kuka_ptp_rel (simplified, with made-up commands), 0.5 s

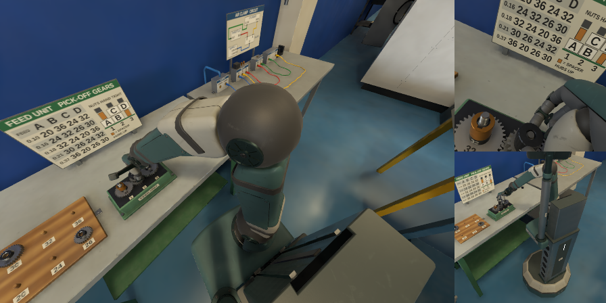R joints -33 2 129 8 29, 447 287 941, -5 32 -95, 99 17 1, 14, tips 13 27 106, 17 67 108, 7 45 63. Torso joints 516. Base. Camera 4 134 1462, 53 -33 -78, -53 -85 0

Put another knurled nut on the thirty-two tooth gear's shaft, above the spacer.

PTP_REL {A1 0.30, A2 -1.40, A3 -1.92, A4 3.44, A5 0.16}
GRIP(23.5)
SET_thumb({thumb_x 3.4, thumb_y -6.2, thumb_z 0.4})
SET_index({index_x -1.0, index_y 6.7, index_z -0.7})
SET_middle({middle_x 0.0, middle_y -2.4, middle_z 9.1})
